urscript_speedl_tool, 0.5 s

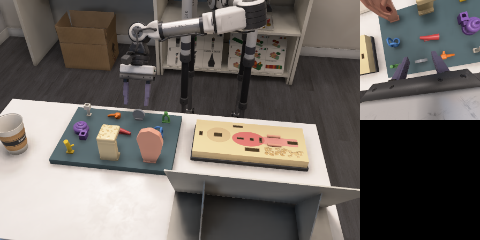R -145 714 919, -7 83 -56, -99 1 13, 58. Base. Camera 813, 0 65 76, 100 0 0

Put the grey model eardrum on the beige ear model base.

speedl(in_tool([-0.028, -0.007, 0.033, -0.01, -0.03, -0.01]), a=5)
rq_move(121)
set_base([0.000, 0.000, 0.000])
